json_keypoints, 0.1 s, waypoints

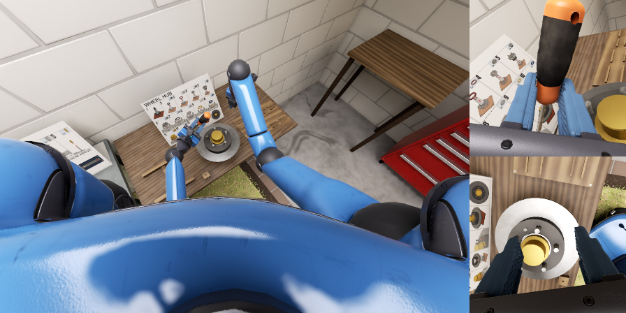R 592 29 329, 16 0 -99, -50 -86 -8, 60. L 545 218 260, 94 -29 -19, -35 -74 -57, 27. Base. Camera 89 4 917, 40 3 -92, 8 -100 0
{"right": {"points": [573.7, 29.3, 447.3, 612.3, 63.9, 331.9, 572.6, -5.1, 325.5]}, "left": {"points": [432.7, 253.7, 283.1, 536.9, 201.1, 246.5, 553.3, 235.9, 273.5]}, "base": [0.0, 0.0, 0.000]}

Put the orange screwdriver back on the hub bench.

{"right": {"points": [527.3, -44.8, 426.4, 584.9, -15.6, 317.7, 536.3, -77.6, 304.6]}, "left": {"points": [419.8, 308.1, 279.0, 524.8, 276.5, 229.2, 533.0, 283.1, 246.2]}}
